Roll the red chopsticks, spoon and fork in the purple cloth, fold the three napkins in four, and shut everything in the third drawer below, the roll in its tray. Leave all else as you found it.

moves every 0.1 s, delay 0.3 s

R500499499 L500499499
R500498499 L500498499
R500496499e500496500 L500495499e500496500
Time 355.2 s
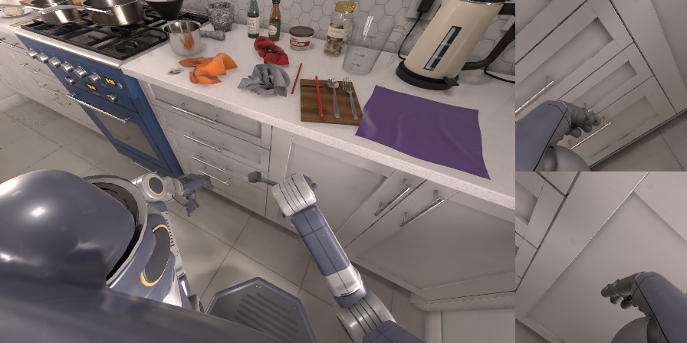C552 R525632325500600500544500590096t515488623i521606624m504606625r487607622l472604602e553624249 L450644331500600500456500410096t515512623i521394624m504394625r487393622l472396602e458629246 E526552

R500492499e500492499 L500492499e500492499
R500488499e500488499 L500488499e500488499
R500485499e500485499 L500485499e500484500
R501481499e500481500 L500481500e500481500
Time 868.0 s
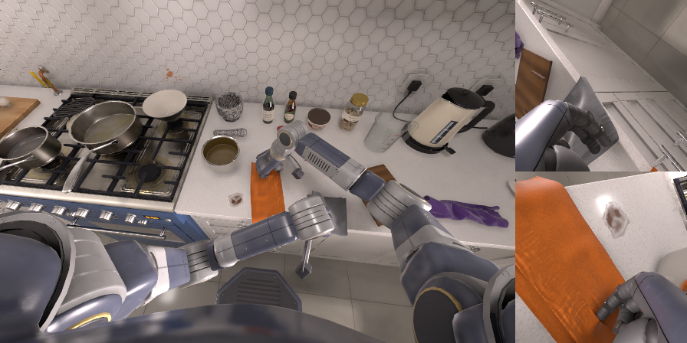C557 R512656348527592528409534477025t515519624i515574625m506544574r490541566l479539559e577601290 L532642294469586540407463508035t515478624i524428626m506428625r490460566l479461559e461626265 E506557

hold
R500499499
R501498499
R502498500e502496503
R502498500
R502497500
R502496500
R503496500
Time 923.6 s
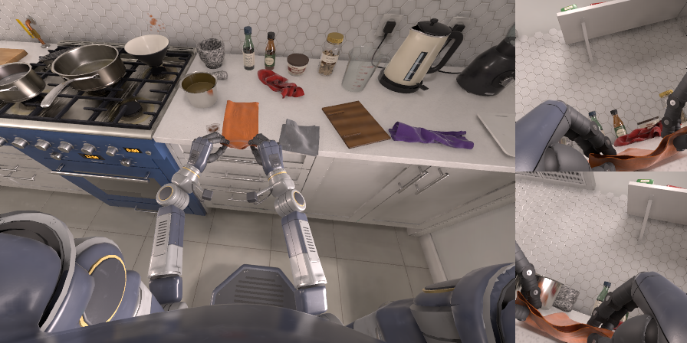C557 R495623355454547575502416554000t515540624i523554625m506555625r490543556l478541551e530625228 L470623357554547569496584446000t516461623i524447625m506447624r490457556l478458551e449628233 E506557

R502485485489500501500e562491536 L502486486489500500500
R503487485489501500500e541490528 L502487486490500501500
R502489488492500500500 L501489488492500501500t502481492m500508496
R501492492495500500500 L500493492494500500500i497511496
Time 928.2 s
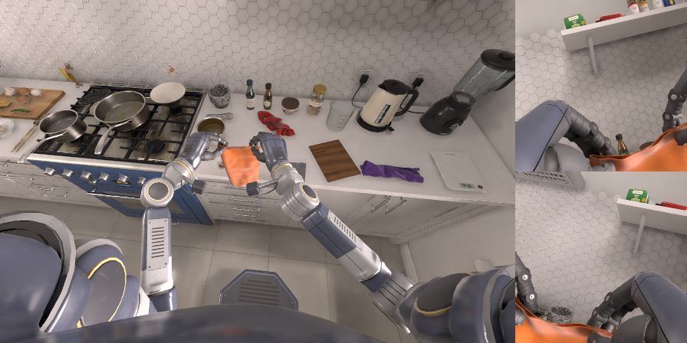C557 R496614345454565561504433574000t515540624i523554625m506555625r490543556l478541551e575625247 L471615347553564555495567426000t515461624i524447626m505448625r490457556l478458551e448627229 E506557

hold
hold
hold
hold
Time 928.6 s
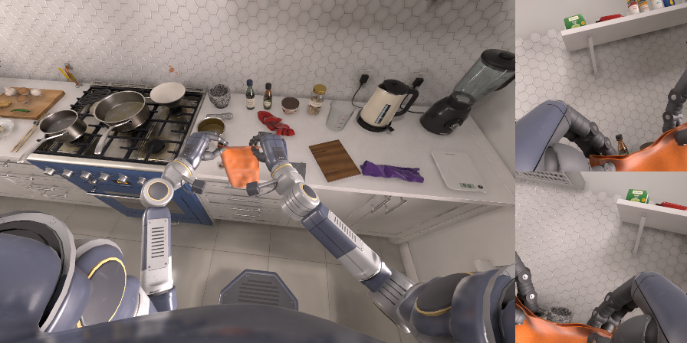C557 R496613345454565561504433574000t515540624i523554625m506555625r490543556l478541551e575625247 L471614347553564555495567426000t515461624i524447626m505448625r490457556l478458551e448627229 E506557

hold
hold
hold
hold
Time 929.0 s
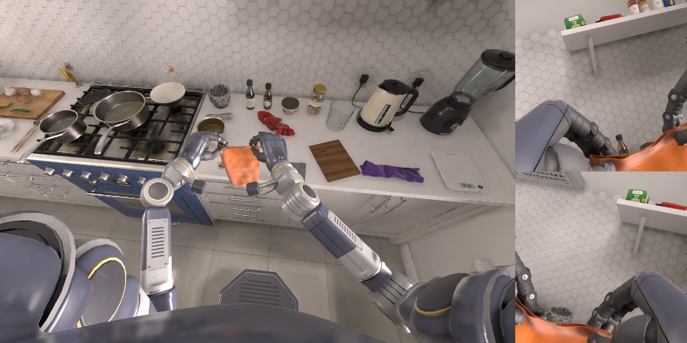C557 R496613345454565561504433574000t515540624i523554625m506555625r490543556l478541551e575625247 L471614347553564555495567426000t515461624i524447626m505448625r490457556l478458551e448627229 E506557

hold
hold
hold
hold
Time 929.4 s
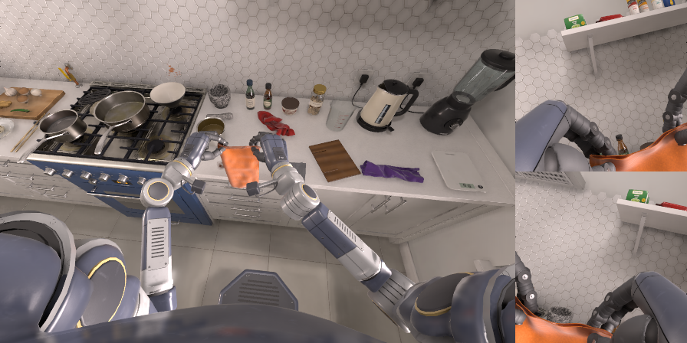C557 R496613345454565561504433574000t515540624i523554625m506555625r490543556l478541551e575625247 L471614347553564555495567426000t515461624i524447626m505448625r490457556l478458551e448627229 E506557

hold
R502499499 L502499499
R504499500 L503499499
R506500500 L506499500
R508500500 L509499501499500500500
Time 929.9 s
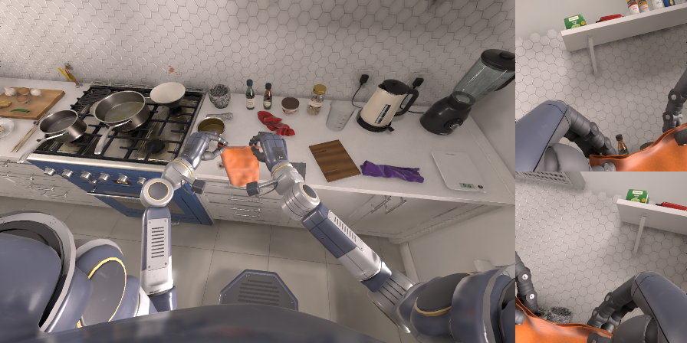C557 R496613345454565561504433574000t515540624i523554625m506555625r490543556l478541551e575625247 L471614347553564555495567426000t515461624i524447626m505448625r490457556l478458551e448627229 E506557

R511499501499501500500 L512500502
R514499502 L514499503
R517499503 L516499503499501500500
R519499503500501500500 L518499504
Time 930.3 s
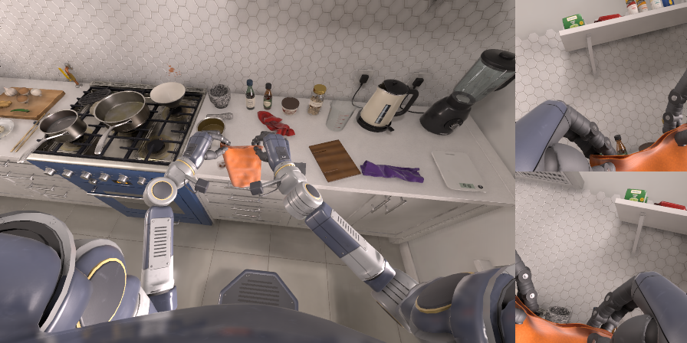C557 R499613346454565561504433574000t515540624i523554625m506555625r490543556l478541551e578624247 L474614348553565554495566425000t516461624i524447626m505448625r490457556l478458551e448627230 E506557

R521499504499501500500 L521499505
R523499505499501500500 L523500505499501500500
R523499505499501500500e524485505 L523499507
R522499506499501500500e527482509 L522499508499501500500
